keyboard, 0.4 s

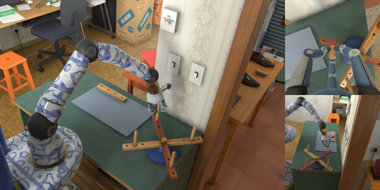R 154 950 1099, 25 96 16, 8 14 -99, 11, tips 0 -14 146, 12 6 146, -11 6 146. Base. Camera 1114, 5 61 79, 100 -8 0

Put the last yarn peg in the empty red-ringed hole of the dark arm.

> d4 f7 w1 x11
